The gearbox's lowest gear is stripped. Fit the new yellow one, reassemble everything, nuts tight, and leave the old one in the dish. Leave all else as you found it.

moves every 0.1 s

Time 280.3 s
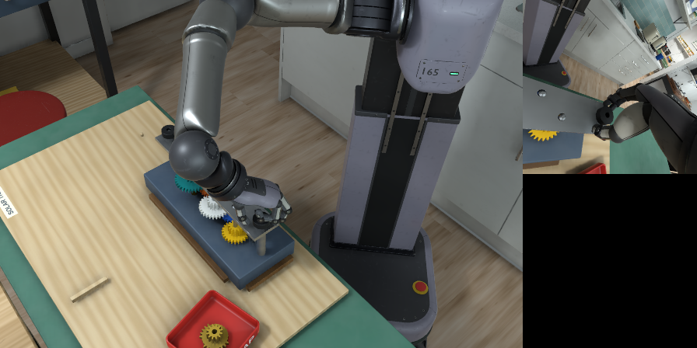C547 R501679389499600500597500525035t513516604i520563606m506564605r491533555e487617454

R503499500500431500500
R502499500500438500500
R501499501500459500500
hold
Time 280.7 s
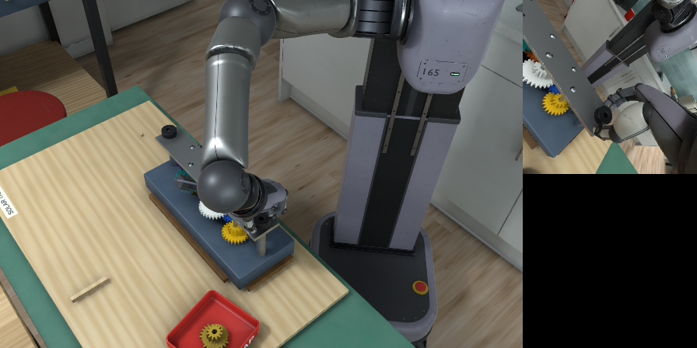C547 R501679389500600500562500579035t513516604i520563606m506564605r491533555e495616439

hold
hold
hold
R502498500500501500500t500504500i500494500m500495500
R501498500500502500500
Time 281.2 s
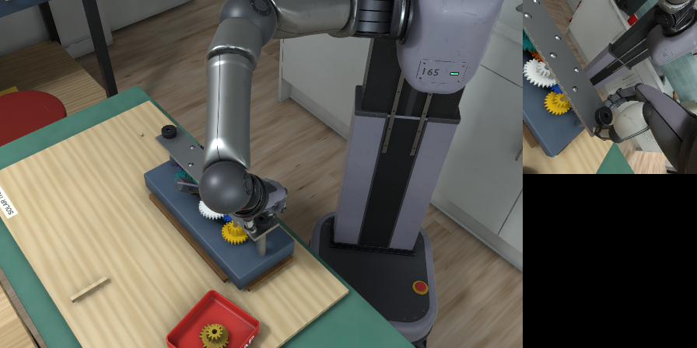C547 R501679389500600500560500580035t513516604i520563606m506563605r491533555e496616439

Rt500504500i500494500m500495500
Rt500504500i500494499m500495500
R501499501500501500500t500501500i500499499m500495500
R501499500500502500500i500497499m500499500
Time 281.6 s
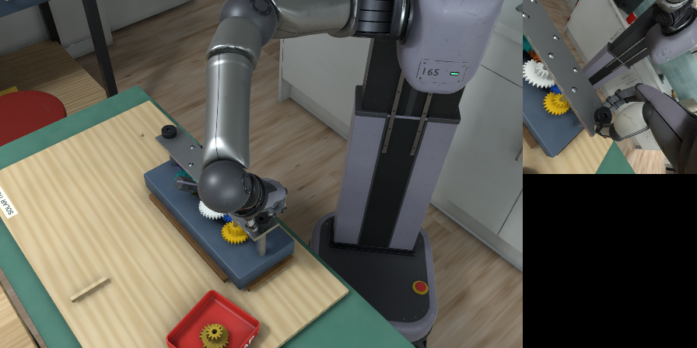C547 R501679389500600500562500579025t513519604i520557606m506557606r491533555e496616439

R501499500500506500500t501506499i500495499m500498499r500500499
R501499500500514501500t501509498i499494499m499497498r500500497
R501499501500533501500e486504518
R501499501500551500500i499494499m500495499
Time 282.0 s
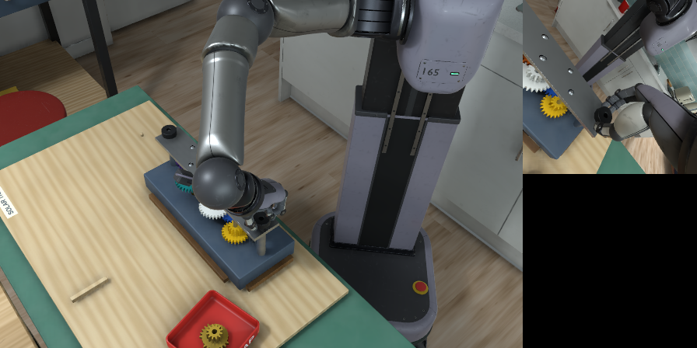C547 R501679389499600500574500567024t512521604i520557605m505557605r491533553e494617441

R500499501499563500500t501508499m500496499r500500498
R500499501500567500500i499493499r500500498
R500499501500568500500t502510498i499493498m500495498r500500498
R500500501500568500500t503511498i499492498m500494498r500500498
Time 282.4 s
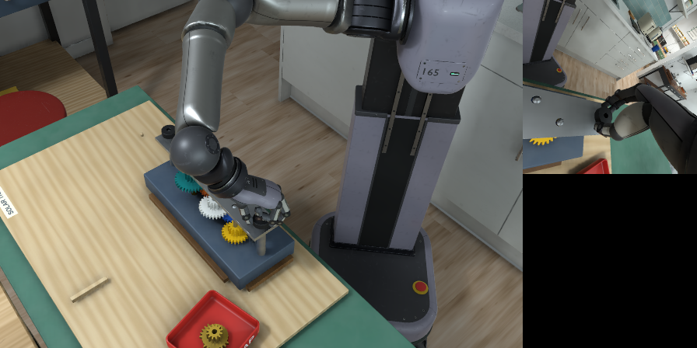C547 R501679389499600501600501495023t511521604i520557606m505557605r492533551e485618458

R500500501499567500500t503511497m500493498r500501498e482525561
R500500501499565500500r500501498
R501500501499563499500i498491497r500501498
R502500501499562499500m500492497
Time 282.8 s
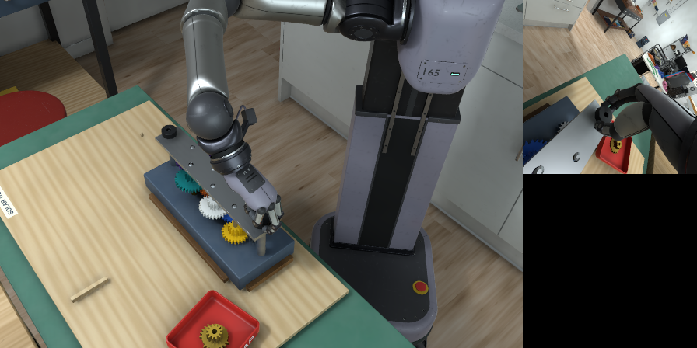C547 R501679390499600502566502425023t512523604i521558606m505558606r491535548e480628478

R501500500498563500500e499543525
R501499500499564501500
R500499501499565502500r500501499
R501499501499566501500
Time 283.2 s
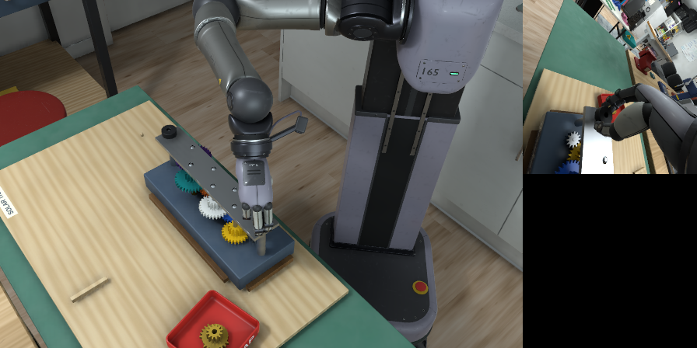C547 R501679389501600501496501400023t512522604i520557605m506557605r491535547e480638484

R501499501499566501500
R501499501499567501500
R501499500500568502500e518432441
R501499500500569502500
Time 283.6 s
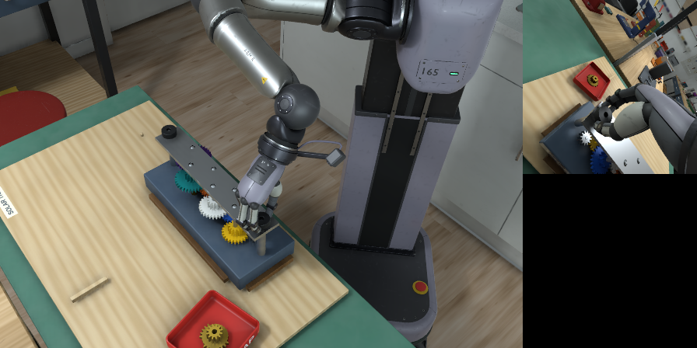C547 R501679389502600500425502434023t513521604i520557605m506557605r491536547e482620470

R501499500500569502500
R501499500500569502500
R501499500500569501500t502512497i499492498m499495498r500501500e529488448
R502499500500568501500
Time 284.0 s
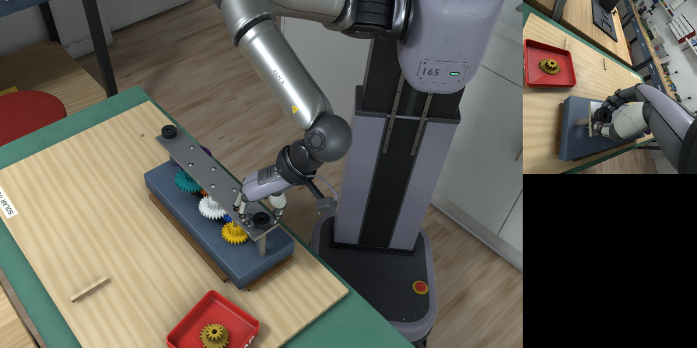C547 R501679389501600500401501512023t513520604i520556605m505556605r491536547e493608449

R502499500500557501500e524496466
R502499500500536501500
hold
R502499501500504500500
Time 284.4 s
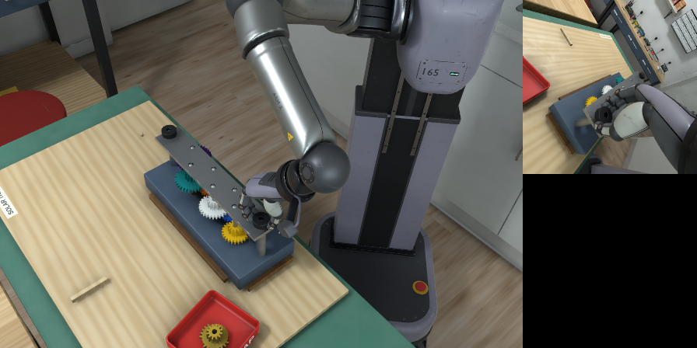C547 R501679389500600500420500560023t512521604i520556605m505556605r491537547e499607441

hold
hold
R501499500500498500500t501507499i499496499m500497499
R501499500500496500500t500501500i500499500m500499500
